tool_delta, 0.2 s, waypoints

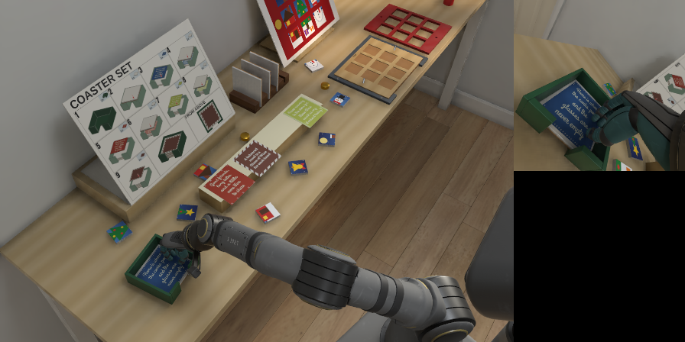R -193 1061 632, -5 100 3, -88 -6 46, 13, tips 13 27 105, 18 52 106, 3 52 105. Base. Camera 1094, 0 76 65, 100 0 0

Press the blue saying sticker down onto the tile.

R500499509500500500501t500500500i500500500m500500500 B500500500
